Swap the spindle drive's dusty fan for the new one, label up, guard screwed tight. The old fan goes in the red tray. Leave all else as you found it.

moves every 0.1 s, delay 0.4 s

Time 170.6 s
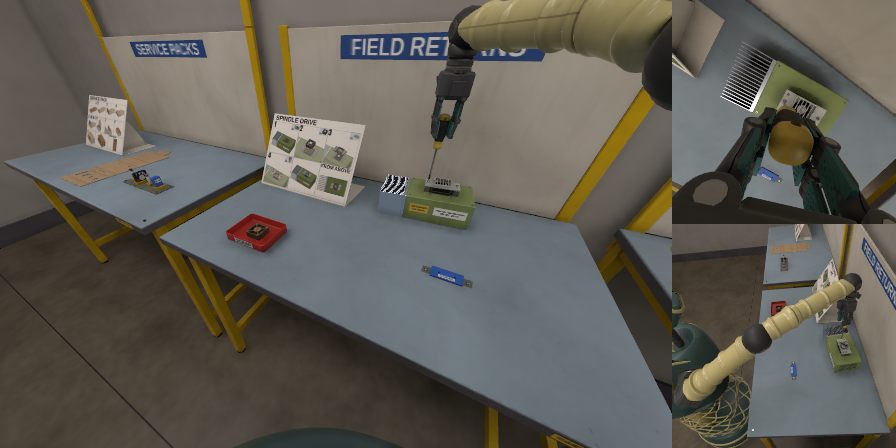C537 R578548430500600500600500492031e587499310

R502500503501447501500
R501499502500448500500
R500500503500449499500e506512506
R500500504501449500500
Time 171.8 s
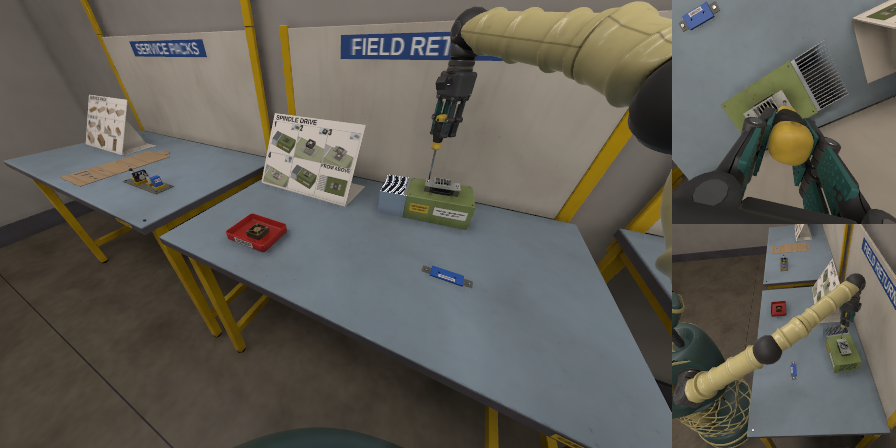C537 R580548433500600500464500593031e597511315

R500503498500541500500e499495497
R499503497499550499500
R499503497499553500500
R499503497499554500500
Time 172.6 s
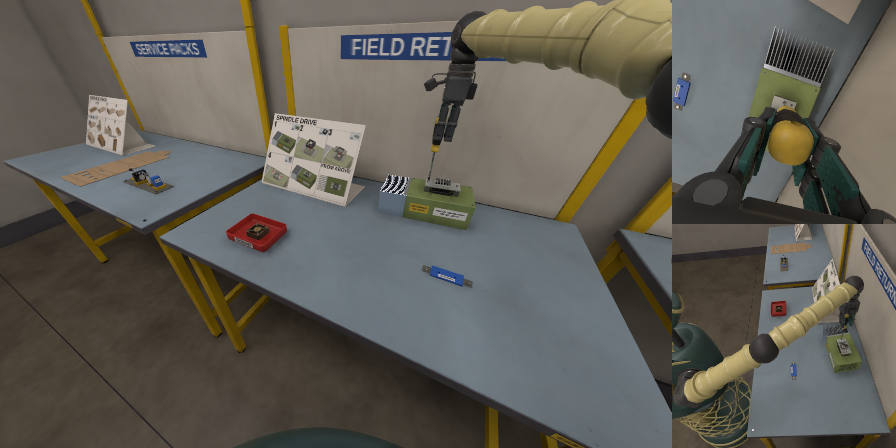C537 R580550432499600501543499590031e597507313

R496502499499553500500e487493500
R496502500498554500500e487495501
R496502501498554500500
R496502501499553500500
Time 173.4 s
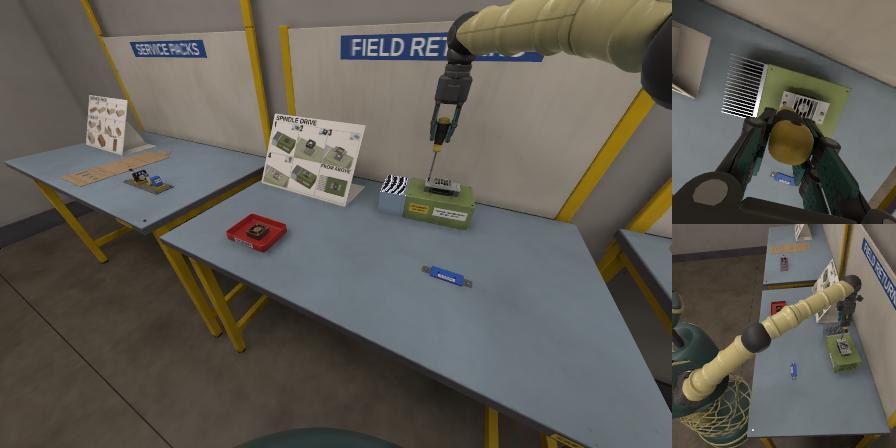C537 R578551431500600501588500453031e587499310

R498502504499556500500e484502505
R499502503499556500500e484501504
R499503503499556500500
R500503503499555500500
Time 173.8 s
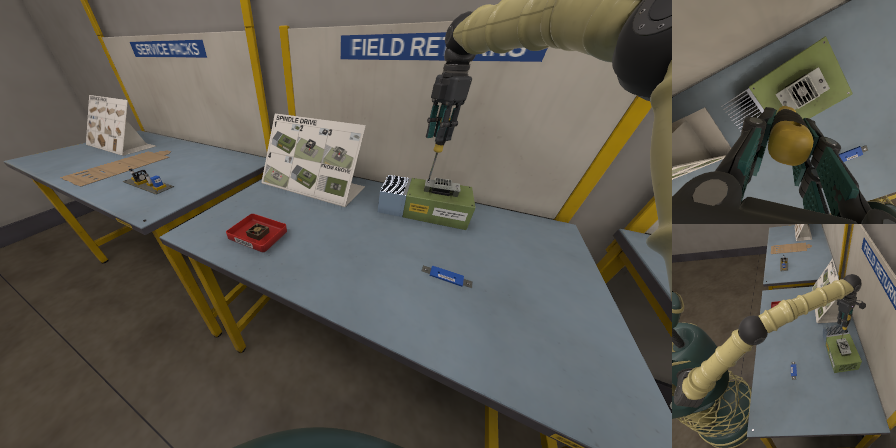C537 R577551432500600500524500403031e578496311

R500503502499555500500
R501503502499556500500
R501502501499549500500
R500498501499526500500
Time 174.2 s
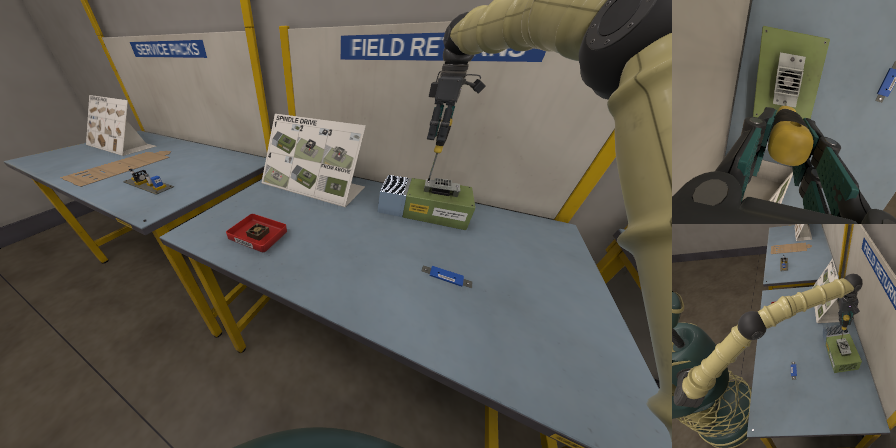C537 R577551433500600500443500418031e571497313

R498494500499499500500
R497493499500471501500e511500499
R498495498501453501500e516498496
R499498497500446500500e515498496
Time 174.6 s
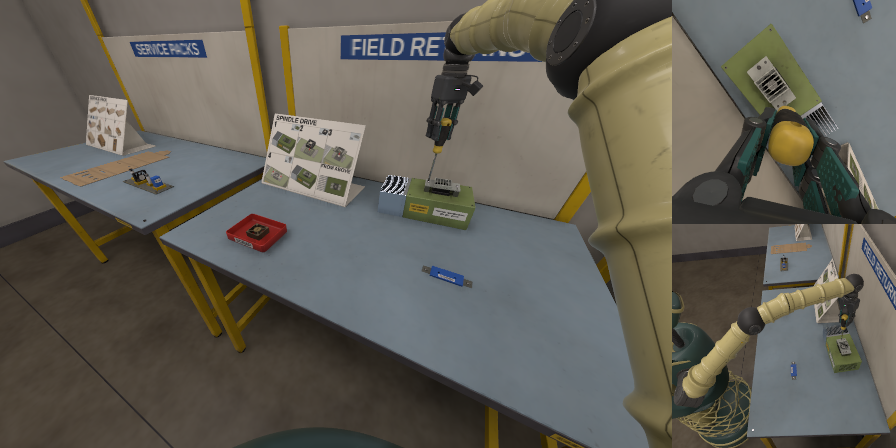C537 R578551434500600500403500477031e564497314

R498499497500445500500
R497499497500445500500
R499499496500445500500
R501499496500444500500e518501496
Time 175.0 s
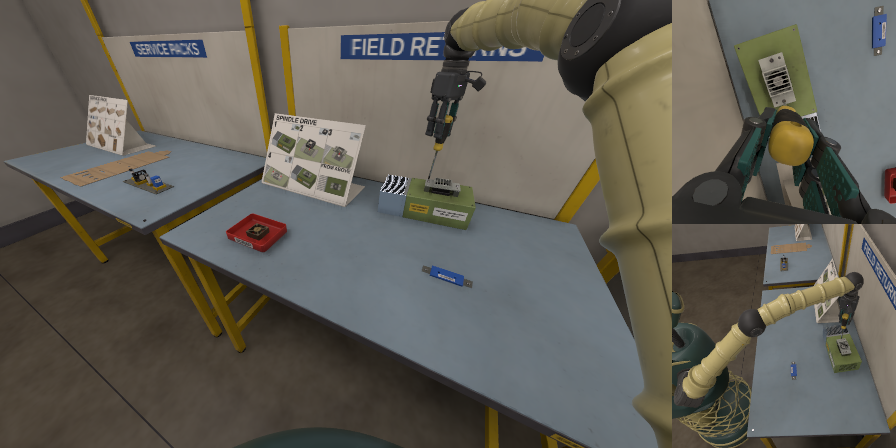C537 R577549433500600500424500435031e567497314

R501500496500444501500e520502496
R502500497500445501500e518503497
R502500497500445500500
R502500498501445500500
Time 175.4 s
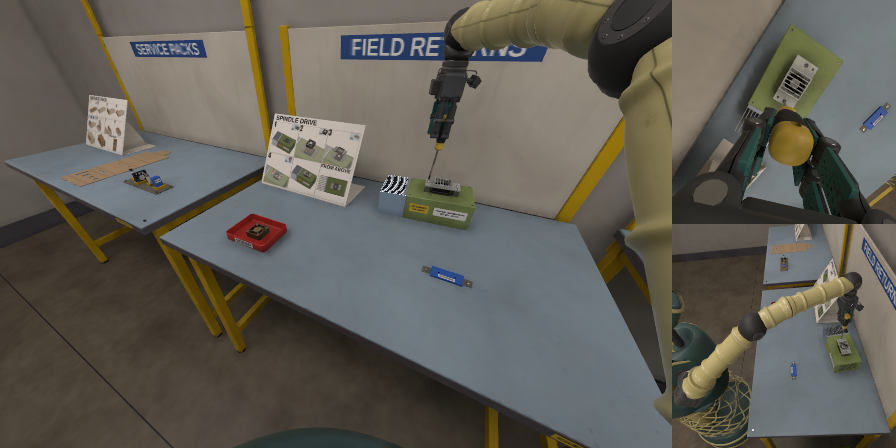C537 R576549432500600500498500400031e573497312

R503499498501446500500e519505499
R504499498500447500500
R504500499500447500500
R502500501500447500500
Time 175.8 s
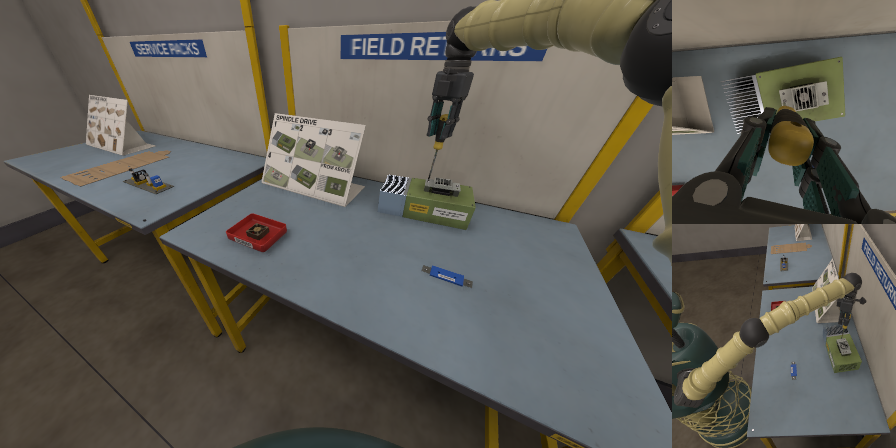C537 R577549431500600500574500432031e581497311

R503500501500447500500
R503499501501447500500e514509504
R502499502501447500500
R502500503500447500500
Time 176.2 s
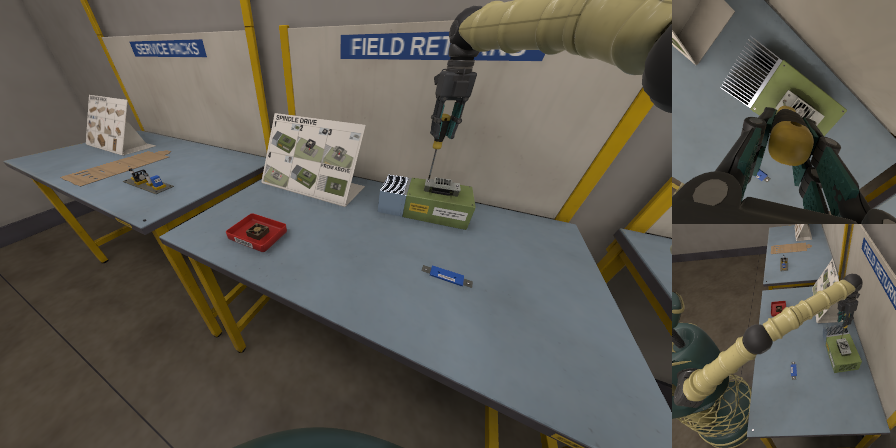C537 R578548430500600500600500507031e588500311

R501500503500447500500
R500500503500447500500e509512505
R500500503501447500500
R500500503501448501500
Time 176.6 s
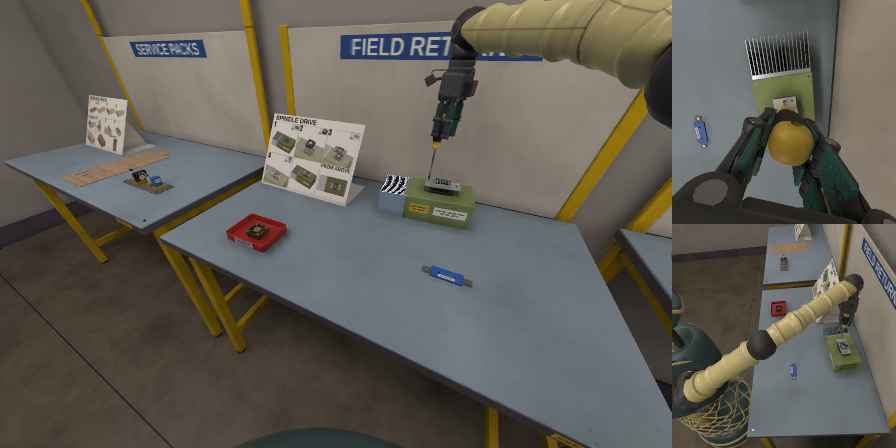C537 R580548431500600500564500577031e593504312

R499500502500461500500
R499499501500481500500
hold
hold
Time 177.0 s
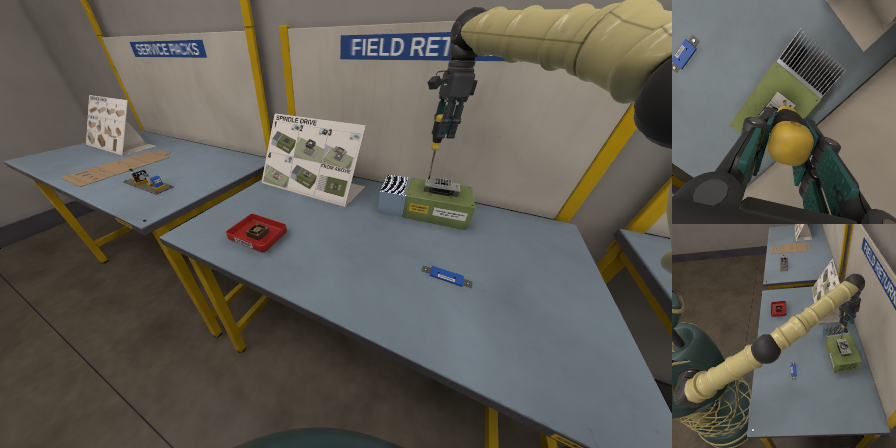C537 R580549433500600500490500599031e596509314

hold
R500505500
R500509499500504500500
R501507498500521500500
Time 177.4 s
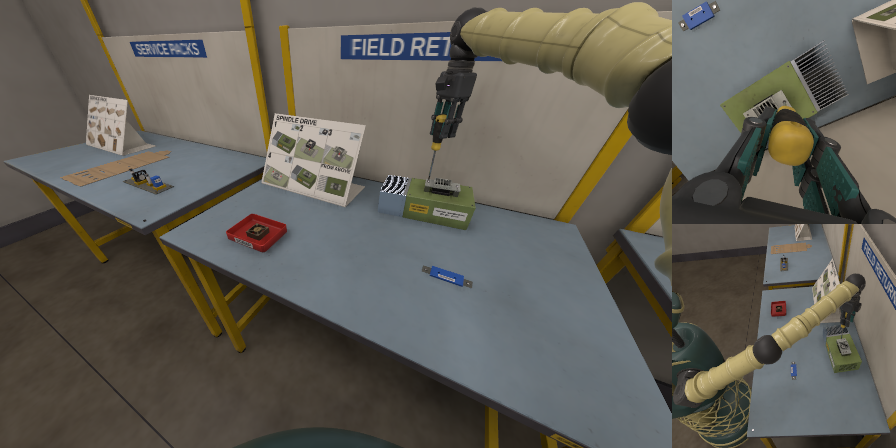C537 R580549433500600500464500593031e597511315

R500503497500540500500e499495497
R499502497499550499500
R499502498499553499500
R498502497499553500500
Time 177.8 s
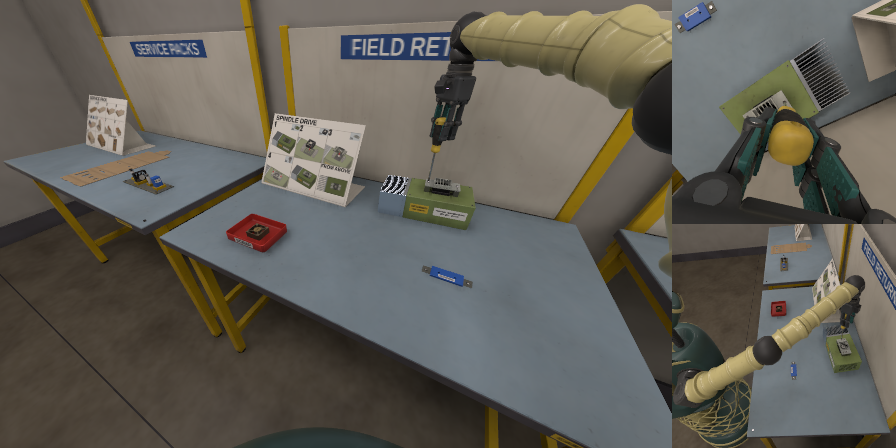C537 R580551433499600500470499595031e598511315

R498502497499553500500e492490496
R497502498499554500500
R496502498498554499500
R496502499498553499500e487492499
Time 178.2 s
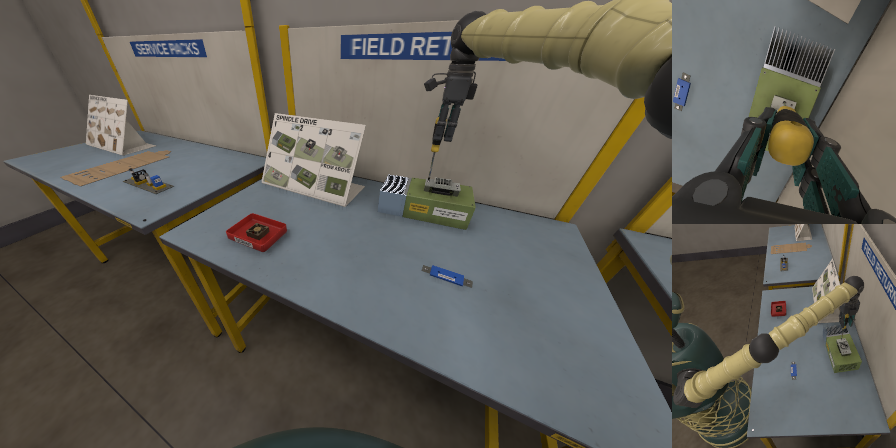C537 R580550432499600501543500590031e596507313

R496502499498553500500e488494500
R496502500499553500500e485494500
R495502500499554500500
R495502501498555500500
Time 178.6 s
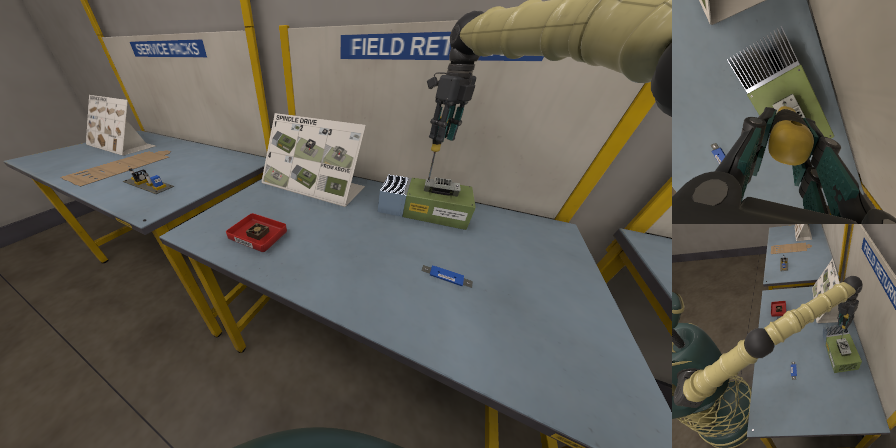C537 R579550431500600501595500531031e592502311

R496502502498556500500
R496502503499556500500
R496502503499556500500e483498503
R497502503499555500500e485500504
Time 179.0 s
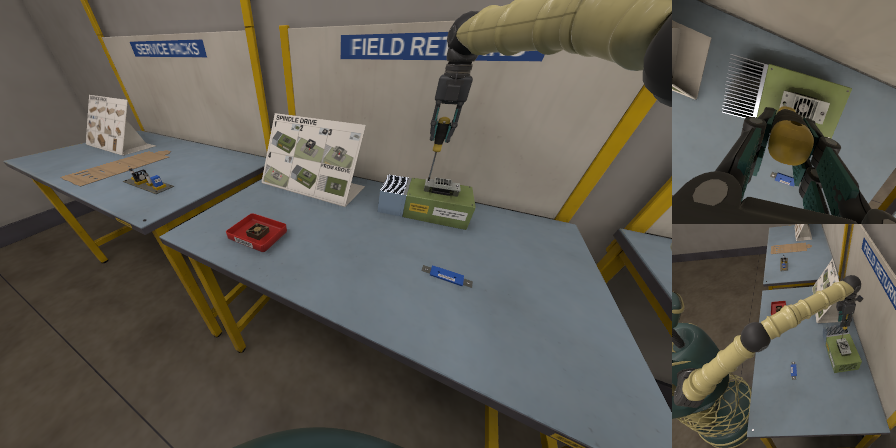C537 R578551430500600501588500452031e586498310

R499502503499555500500
R499502503499556500500
R499503503499556500500
R500503503499556500500
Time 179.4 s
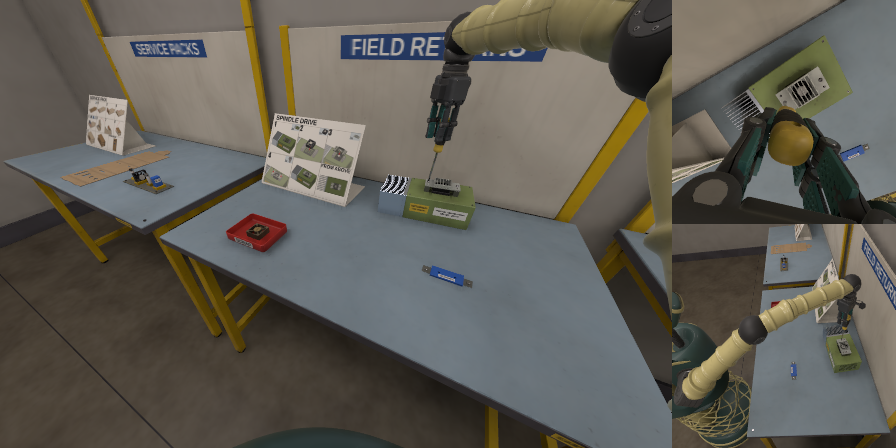C537 R576551432500600500522500402031e578497311

R501503503499556500500e486504505
R501503502499556500500
R501501501499546500500
R499497500499523500500
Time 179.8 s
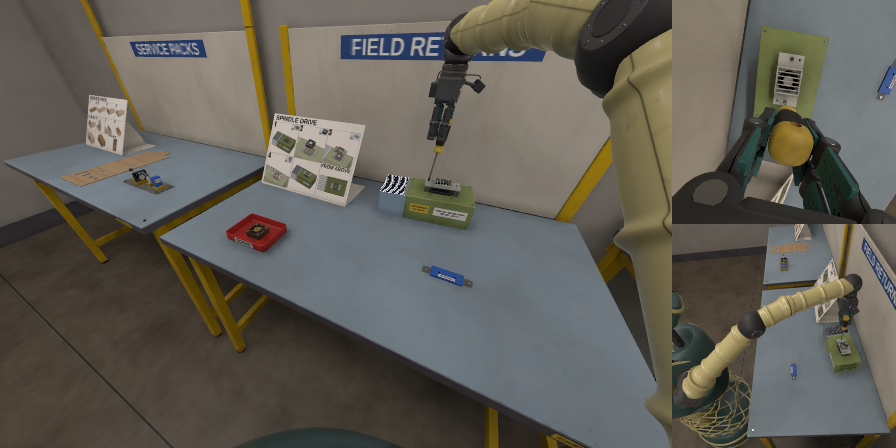C537 R577551433500600501442500419031e570497313

R498494500499496500500
R497493498500469501500
R498496498500452501500
R498498498500446500500e516499496
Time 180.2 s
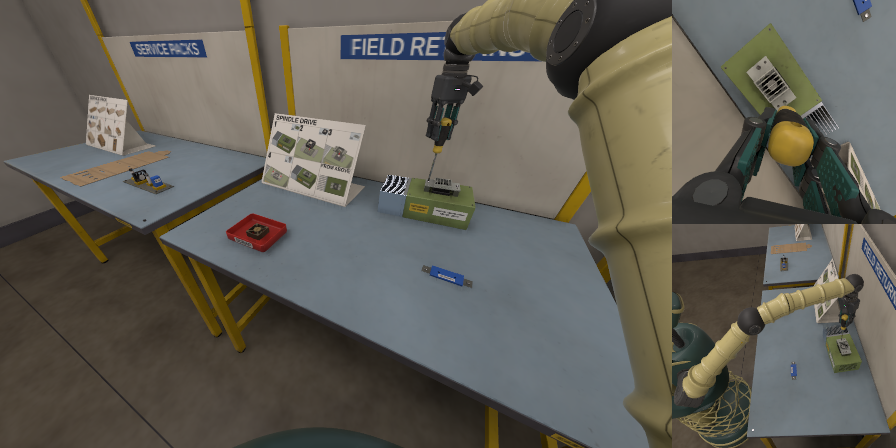C537 R578551434500600501403500478031e564497314

R497499498500445500500
R499499496500444500500
R499500496500444500500
R500499496500445501500
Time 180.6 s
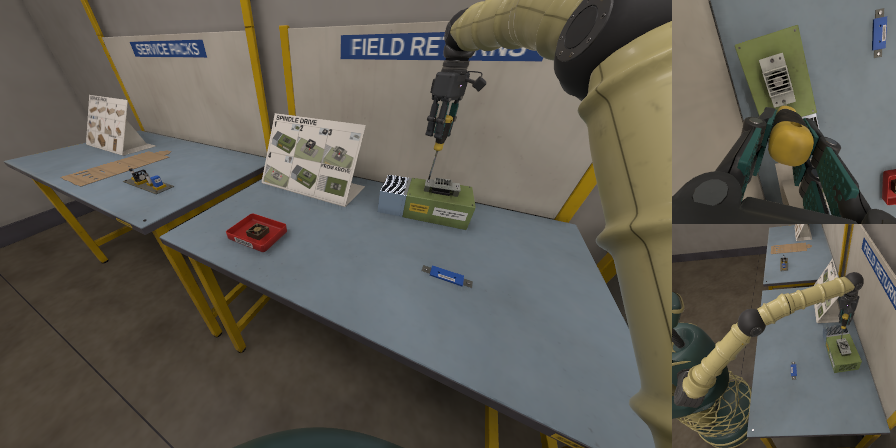C537 R577549433500600500425500433031e566497314

R500499496500445501500e520501495
R502500496501444500500e521501496
R503500497501444500500e519502497
R503499498500445500500
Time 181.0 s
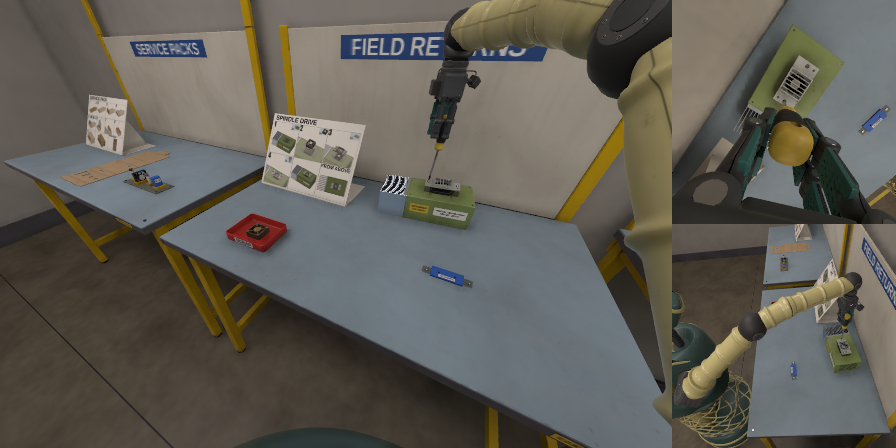C537 R576549432500600500500500400031e573497312

R503500498500447500500
R503500499500447500500
R503499499500447500500e517508501
R503499500500447500500
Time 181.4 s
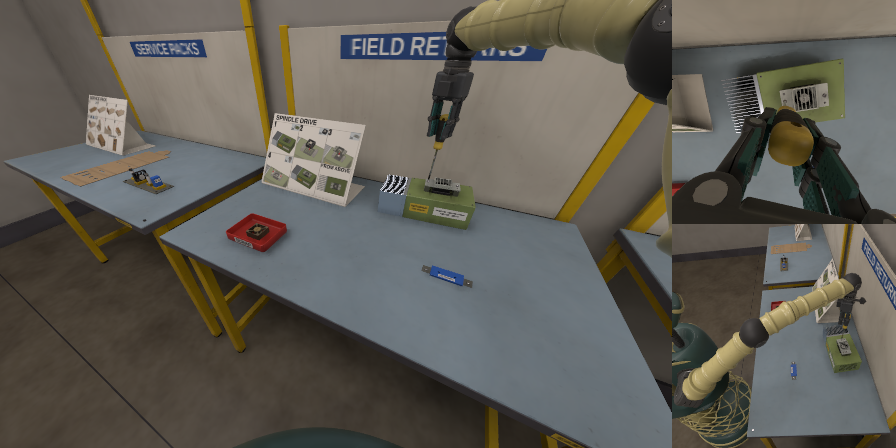C537 R577549431500600500575500434031e581497310

R504500501501447500500
R503500502501447500500
R502499502500447500500
R502500503500447500500e510513505
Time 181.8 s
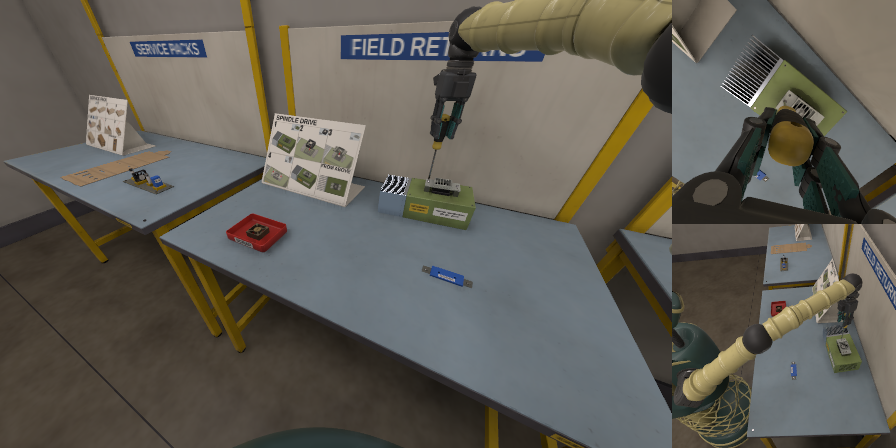C537 R578549430500600500600500509031e588500311

R502500503500447500500
R501500502500447500500
R499500503501447500500
R498499504501449500500e506511505
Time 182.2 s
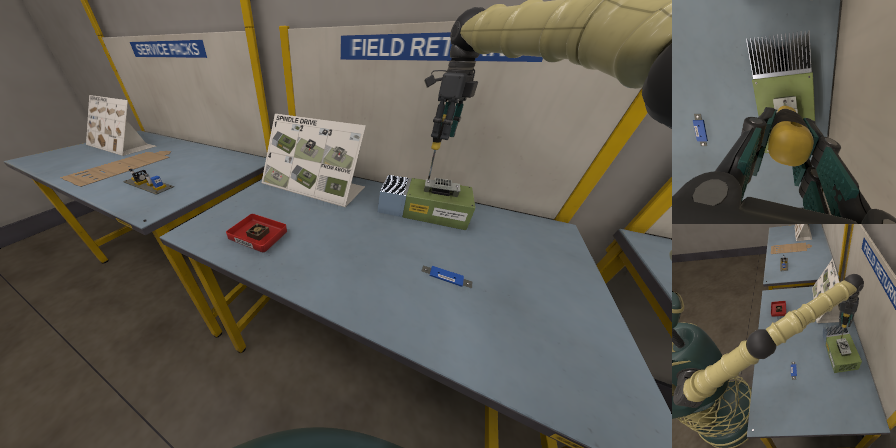C537 R580549431500600500563500578031e593504312

R500500502500463500500
R500501501500483500500
hold
hold
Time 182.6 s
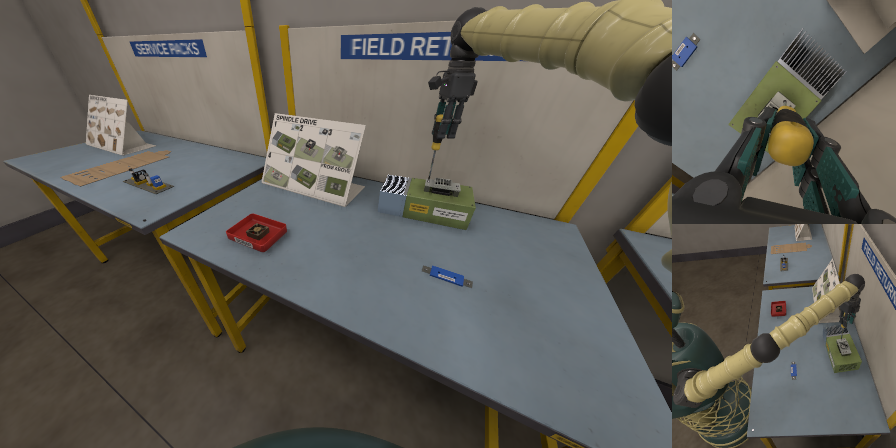C537 R580549432500600500488500599031e596508314

R500500500
R500505500
R499509499500503500500
R499506498500522500500
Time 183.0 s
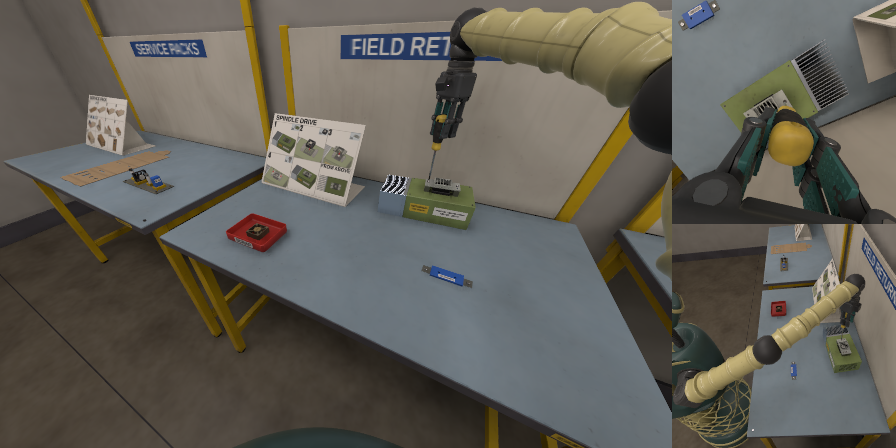C537 R580549433500600500464500593031e597510315

R500503497499542501500
R500503497499552500500
R499502497499554500500e495491496
R498502497499553500500
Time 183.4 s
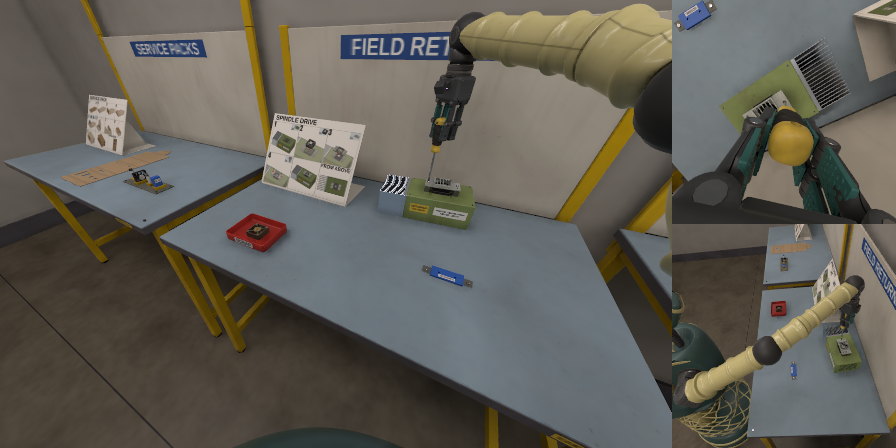C537 R580551433500600501470499595031e598510315

R498502497499553500500
R497502497499554500500
R496502497498554500500e488492498
R496502498498553500500e487494500
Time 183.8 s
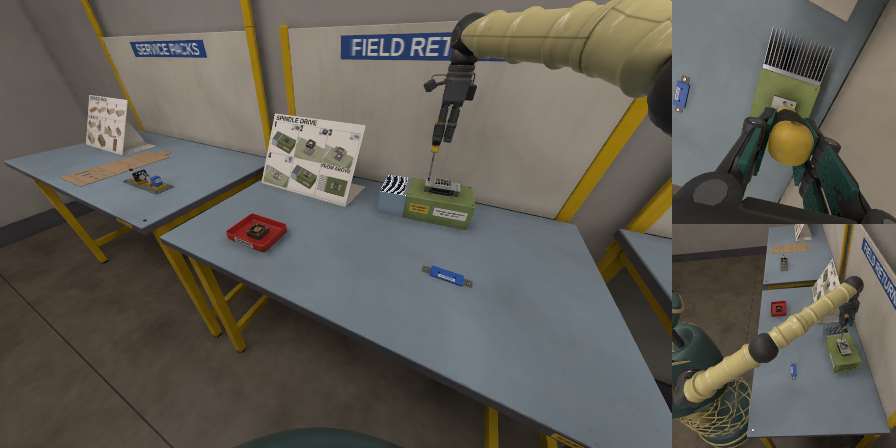C537 R580551431500600501545499589031e596506313

R496502498498553500500e485493500
R495502499498553500500e483493501
R495502500498554500500e482494502
R495502501499555500500e481495502
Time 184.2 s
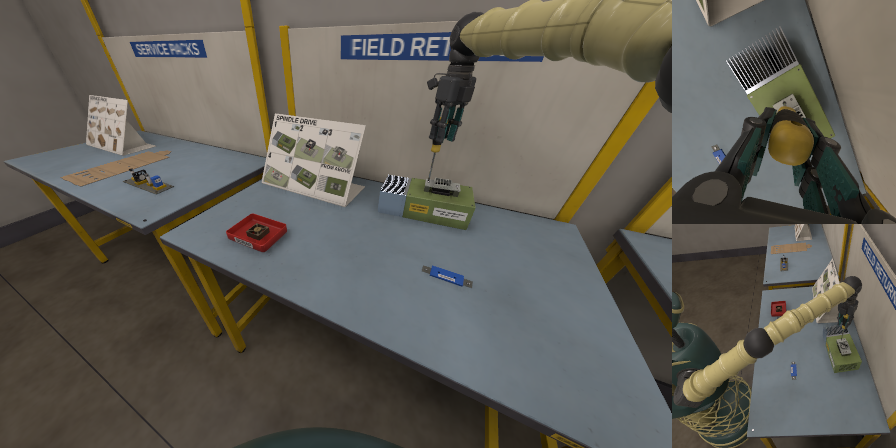C537 R579551430500600501596500529031e592501310

R496502502499556500500e480497503
R496502502499556501500
R497502503498556501500
R497502503498555500500
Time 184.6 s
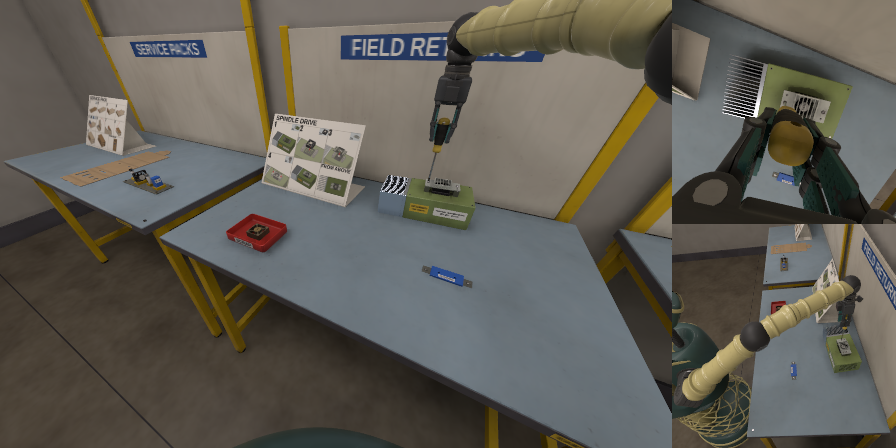C537 R577551430500600501587500450031e586498310

R498502504498555500500
R499503503499556500500e483502505
R500503503499556500500
R500503503498556500500
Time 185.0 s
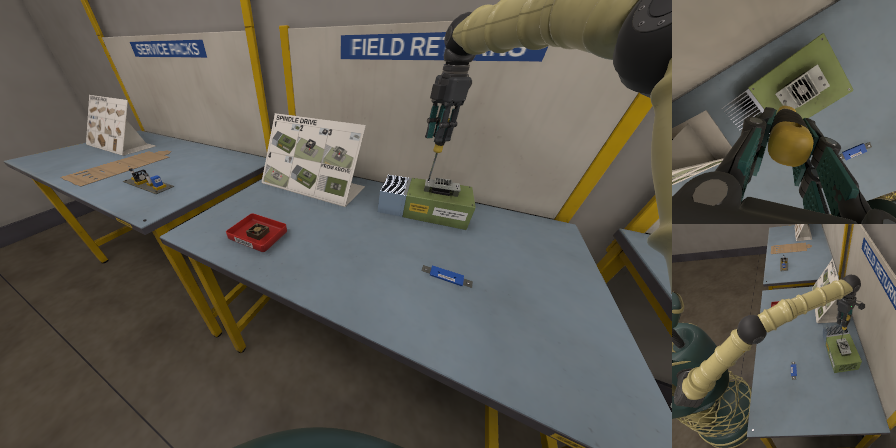C537 R576551431500600501520501402031e577496310

R501503503498556500500
R501503502498556500500e486504505
R501501500499544500500
R500497500
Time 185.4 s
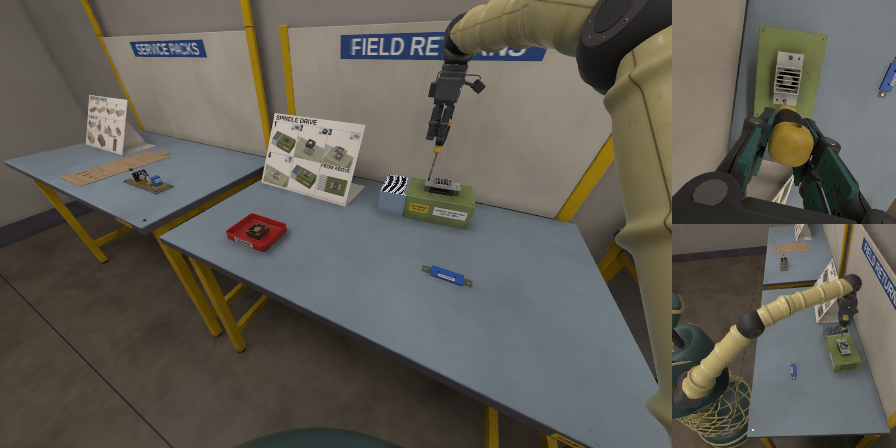C537 R576551433500600501440501420031e569496312

R498494499498493501500
R497493498499467501500
R498496497500451500500
R497498497501446500500
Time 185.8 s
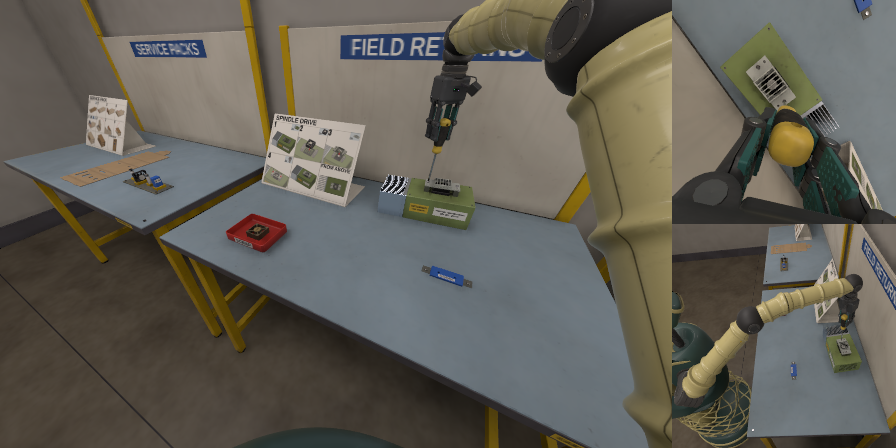C537 R577551434501600501402501478031e563497314

R497499497500445500500e517498495
R499499496500444500500
R500499496500444501500
R500499496500445501500
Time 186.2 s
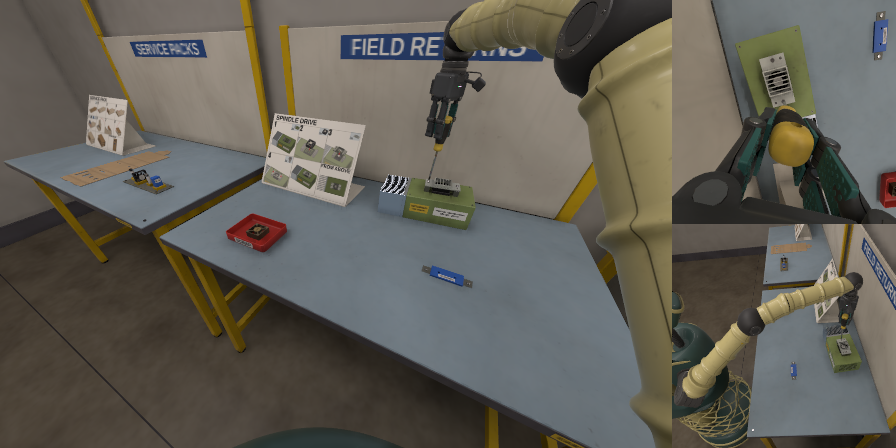C537 R576549433500600500427500432031e566497314

R501500496500445500500
R503500496500444500500e520502496
R503499497500444500500e520504497
R503499498501445500500
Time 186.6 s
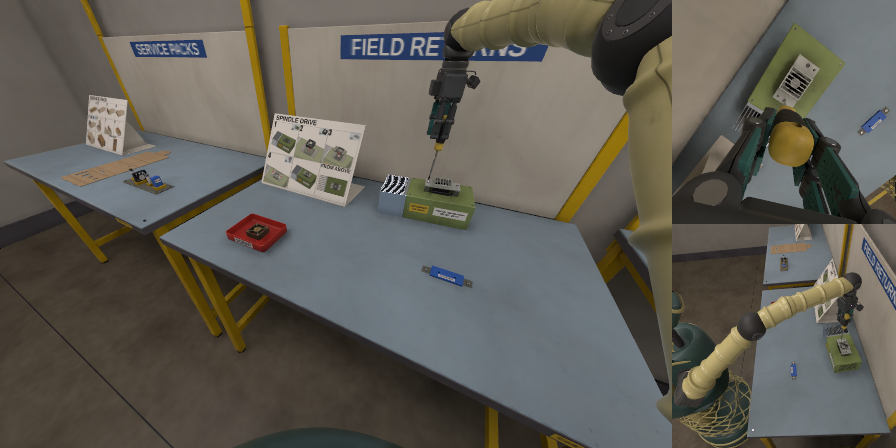C537 R576549431500600500503500400031e573496312

R503500498500445500500
R504500499500445500500e518508500
R504500500500446500500e518509501
R504500501500447500500e516510502
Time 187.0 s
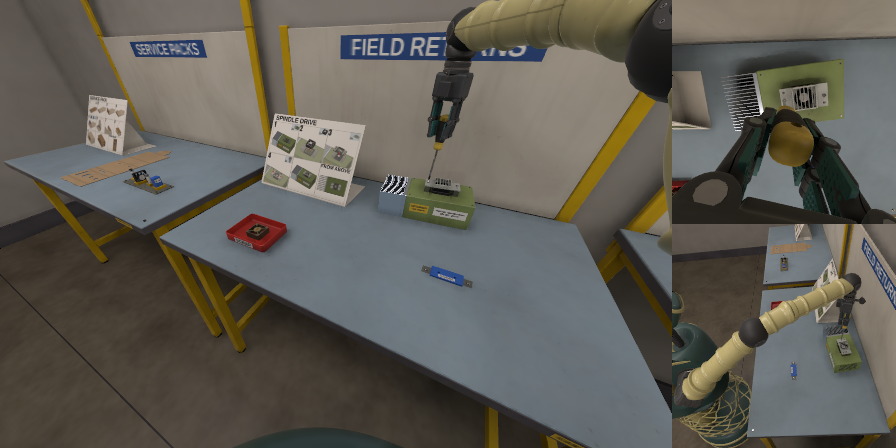C537 R577549430500600500577500436031e581497310

R503499501501447500500e513509503
R503500502500447500500
R503500502500447500500
R502500504500447500500
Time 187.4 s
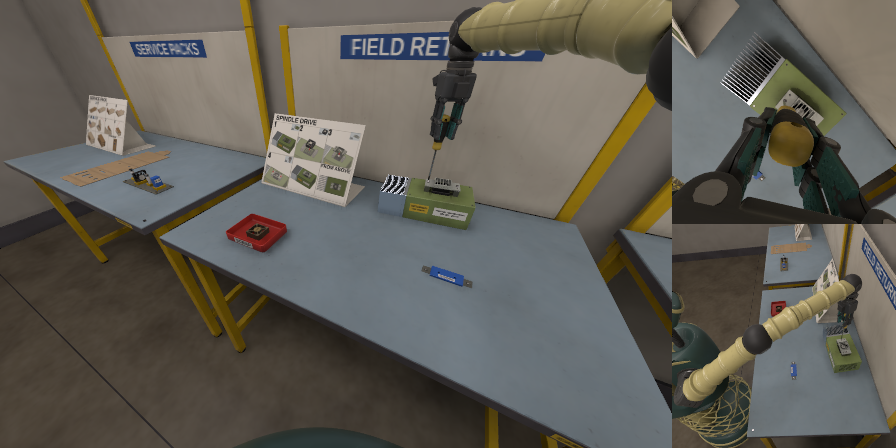C537 R578549430500600500599500513031e588499310

R501499504501447500500e510512506
R500500503501447500500
R499501503500448501500
R499499503500450500500
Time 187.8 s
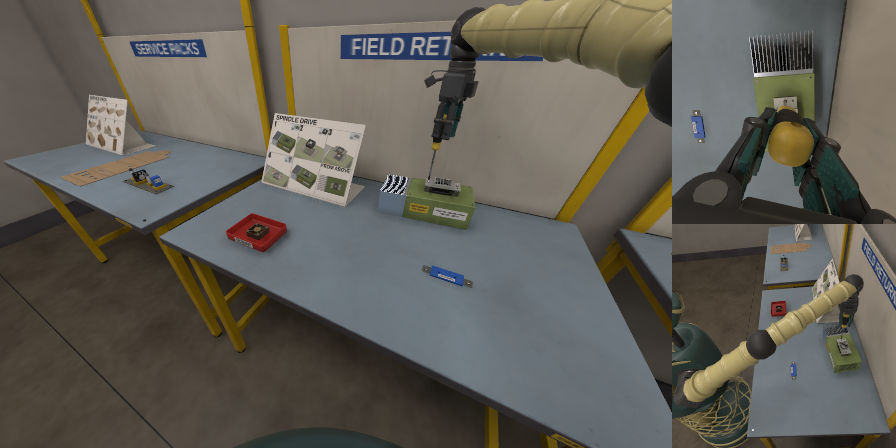C537 R580549431500600500559500580031e593504312

R499499503500466500500
R499499501500487500500
hold
hold
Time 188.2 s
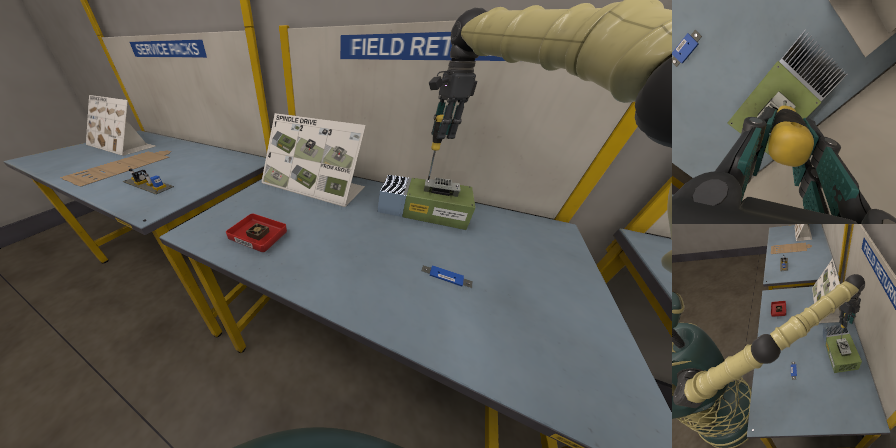C537 R580549432500600500484500599031e596509314

R501501500
R502503501
R501505501500499500500
R500507500500503500500
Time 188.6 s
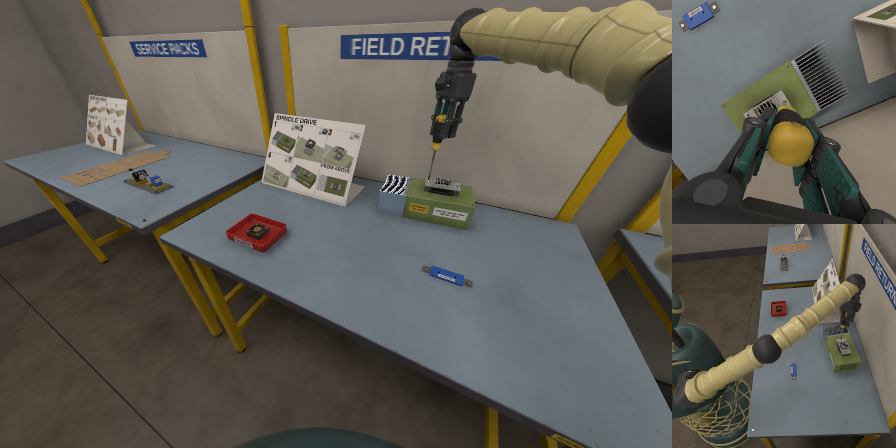C537 R580549433500600500464500593031e596510315

R500505498500521500500e504498497
R500503497500540500500e501494495
R500503497499549500500
R498502497499551500500
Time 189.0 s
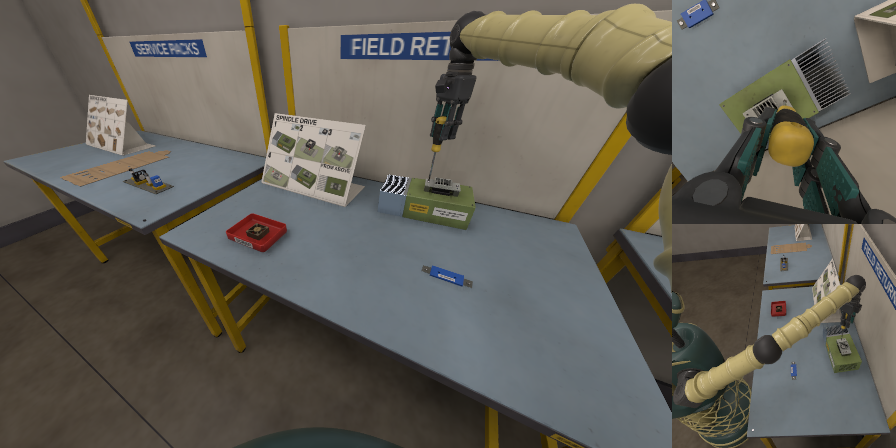C537 R580550433500600500464500593031e596511315

R497502497499552499500
R497502497499552499500e493491494
R498502498499551500500
R497502498499551500500
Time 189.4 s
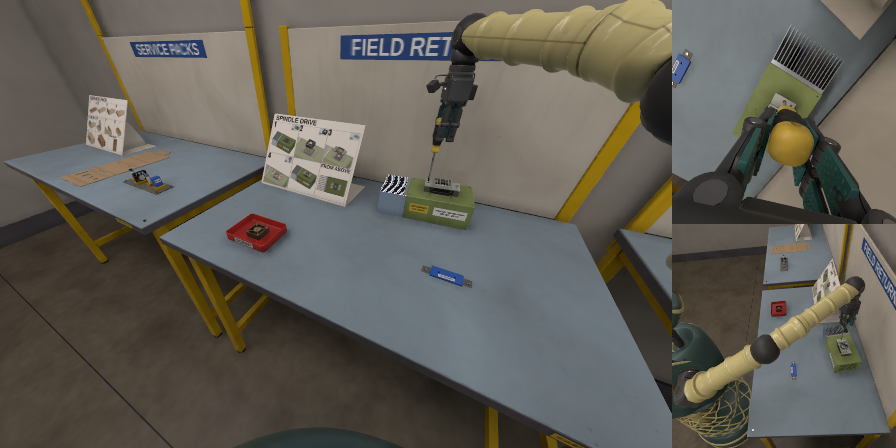C537 R580551432499600500522500597031e597508314

R496502498499551500500
R495502499499552499500
R496502500499552500500e486494500
R496502500499549500500e487495501
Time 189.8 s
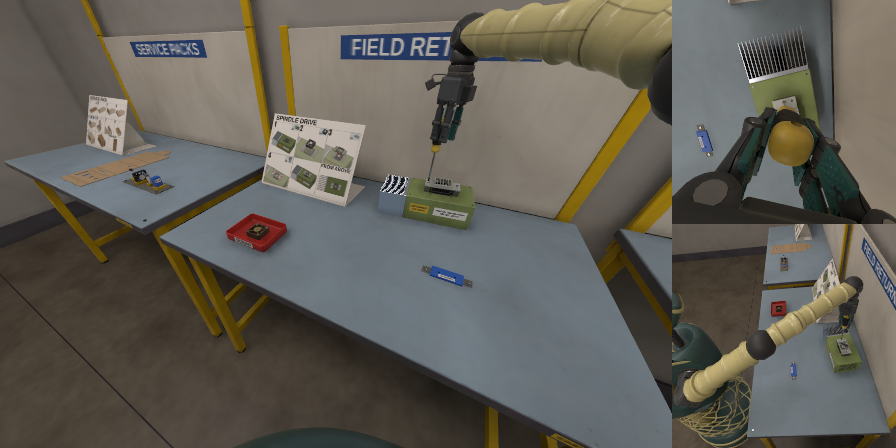C537 R580551431499600500584500555031e593504312

R498502500499532500500e491497501
R499502500499513500500
hold
hold
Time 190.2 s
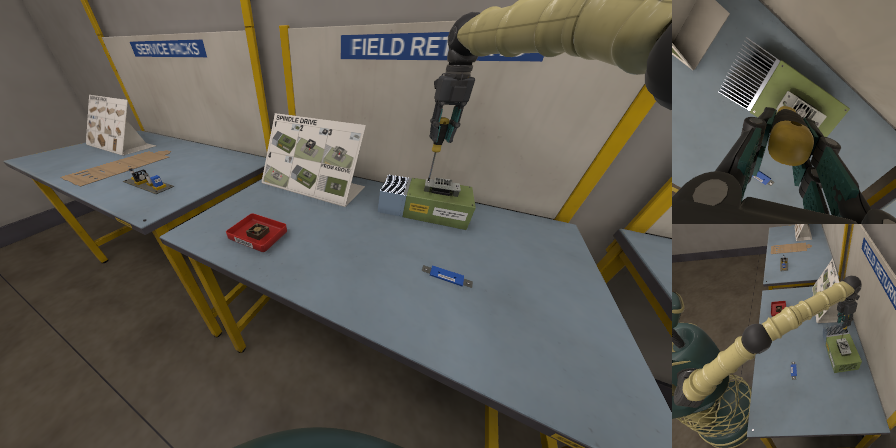C537 R578551430500600501599500483031e588499310

R499502501499517500500
R498502501499528500500
R498502501499522499500
hold
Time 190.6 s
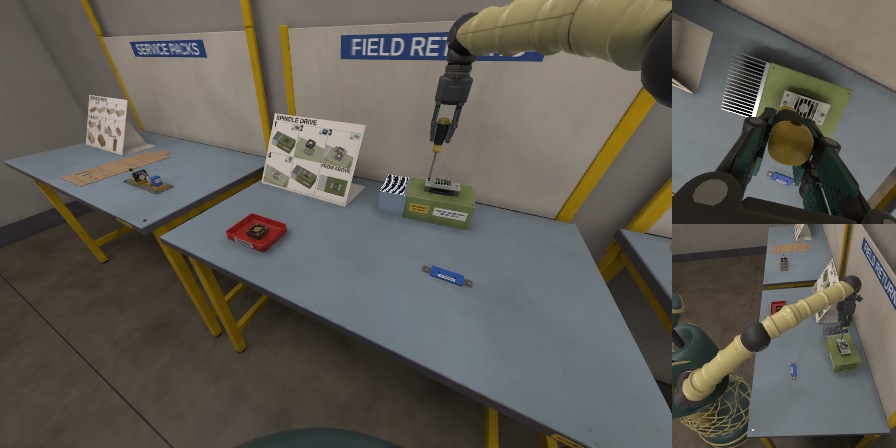C537 R578551430500600500594500466031e586498310

hold
R500502500
R500502500500502500500
R500501500500498500500
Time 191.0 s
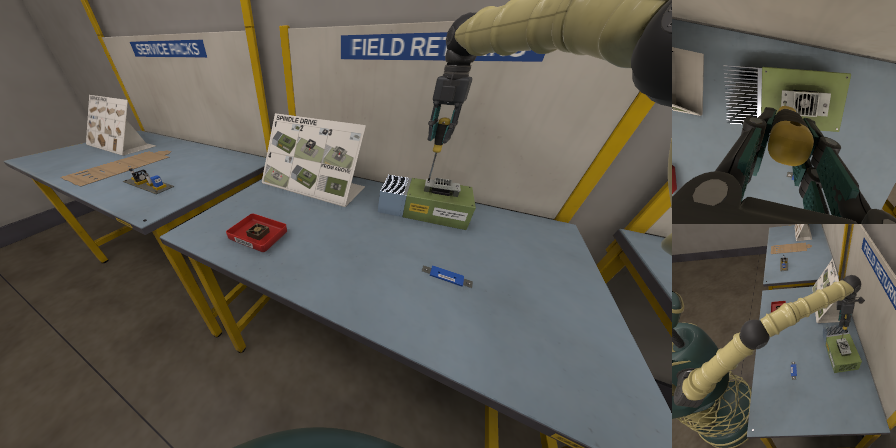C537 R577551431500600500582500443031e583498310

R501498500500494500500
R501491499
R502484495499500500500
R506484482498508501500
R512490469497517502500
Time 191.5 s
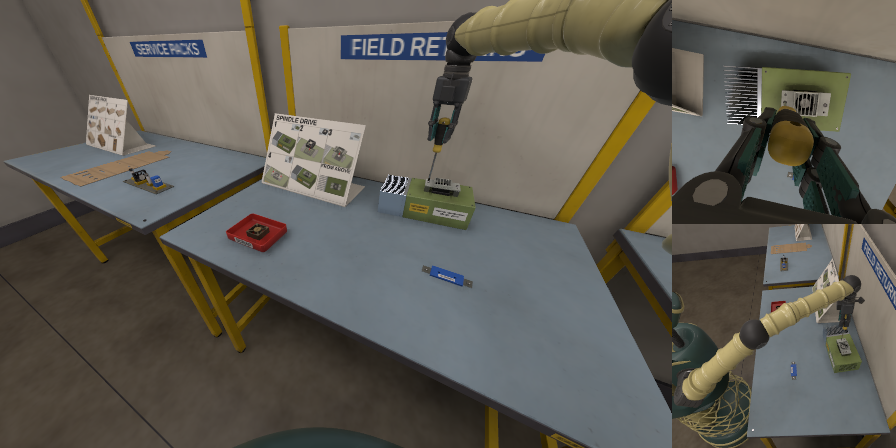C537 R577551430500600500583500444031e583497310

R520499456495526505500e526474465
R523509448493531508500
R524517445492532510500
R523520445493532512500
